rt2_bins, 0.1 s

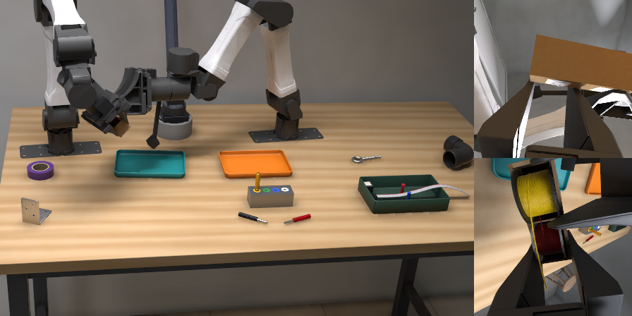R 267 -182 155, -3 65 -76, -31 72 62, 32. L 210 -197 168, 20 -98 7, 94 21 26, 38. Camera 1869 -407 933, -84 27 -46, 27 96 7

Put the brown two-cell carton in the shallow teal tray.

0 128 128 128 129 129 128 151 128 128 129 126 128 127 135
